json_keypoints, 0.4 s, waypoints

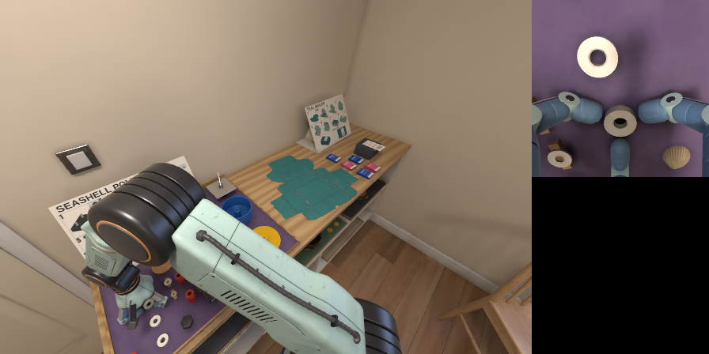R 445 285 861, -1 0 -100, 70 71 0, 37, tips 0 -27 133, 23 13 133, -23 13 133. Base. Camera 35 154 1570, 58 -50 -64, -65 -76 0
{"arm": {"points": [446.1, 284.3, 980.7, 425.3, 264.4, 860.7, 465.5, 305.1, 860.6], "thumb": [0.0, -26.5, 132.8], "index": [23.0, 13.2, 132.9], "middle": [-23.3, 13.1, 132.9]}, "base": [0.0, 0.0, 0.000]}

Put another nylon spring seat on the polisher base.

{"arm": {"points": [446.5, 285.0, 976.7, 427.0, 266.2, 856.9, 463.7, 303.4, 856.5], "thumb": [0.0, -21.6, 132.3], "index": [19.1, 11.1, 132.3], "middle": [-19.3, 11.0, 132.1]}, "base": [-0.1, -0.2, 0.000]}
